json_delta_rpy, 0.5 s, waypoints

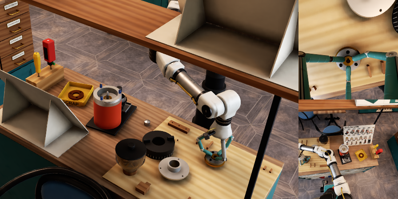R 480 242 856, 0 0 -100, -74 -67 0, 25, tips 0 -17 166, 18 10 167, -16 10 167. Base. Camera 1653 625 1991, -70 -42 -58, -55 83 6

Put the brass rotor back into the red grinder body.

{"arm": {"position": {"x": 16.9, "y": -134.8, "z": 70.6}, "rotation": {"roll": -0.2, "pitch": 0.1, "yaw": 7.9}, "grip": 0.06, "thumb": {"thumb_x": 0.0, "thumb_y": 15.1, "thumb_z": -9.0}, "index": {"index_x": -21.0, "index_y": -11.0, "index_z": -13.0}, "middle": {"middle_x": 18.5, "middle_y": -11.4, "middle_z": -11.6}}, "base": {"forward": 0.1, "left": -0.2, "turn_left": 0.0}}
